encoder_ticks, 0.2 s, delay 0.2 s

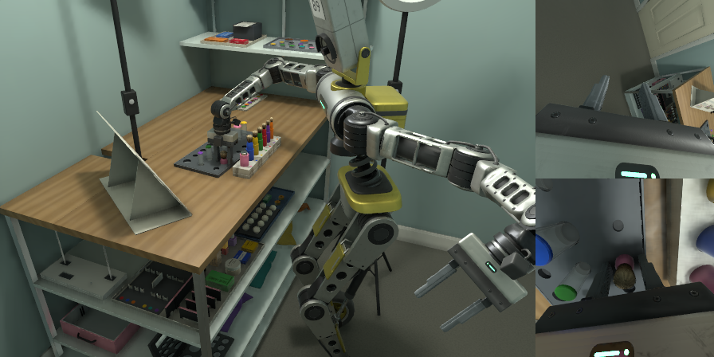R joints 84 60 -105 99 -97 70 -23, 434 -309 828, 0 0 -100, -89 45 0, 44. L joints 85 129 -73 50 128 -88 -37, 63 757 1089, 71 4 -70, 45 -80 41, 50. Torso joints 405. Base. Camera 360 1239 1606, -6 -87 -49, -100 7 0
3003,2728,851,3172,950,2847,1791,44,3018,3511,1215,2614,3499,1044,1630,50,405,0,0,2048

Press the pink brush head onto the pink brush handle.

3008,2731,854,3176,952,2854,1791,18,3019,3511,1214,2613,3499,1044,1630,50,405,0,0,2048
